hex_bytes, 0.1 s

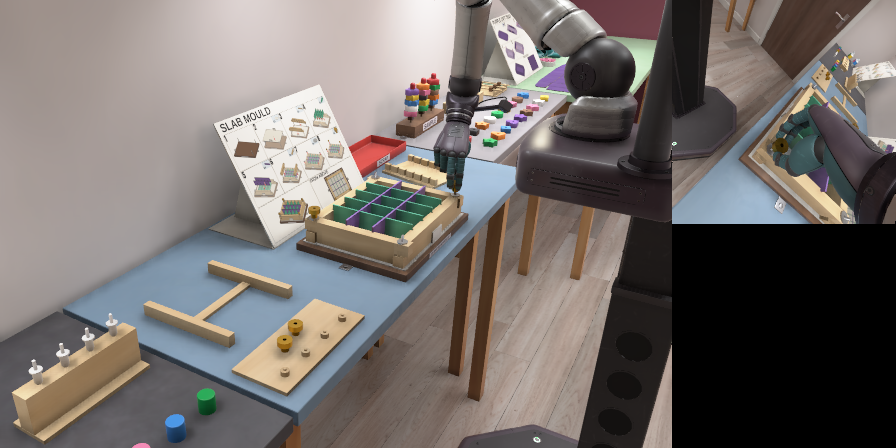R 286 568 1405, -1 100 0, -32 -1 -95, 18, tips 15 31 124, 24 64 125, 6 63 125, -10 43 56, -22 42 51. Base. Camera 1524, 0 44 90, 100 -1 0

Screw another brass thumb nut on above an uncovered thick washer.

7FF7F8811817803805F78800800800800800800800800800800800800800800800800800800
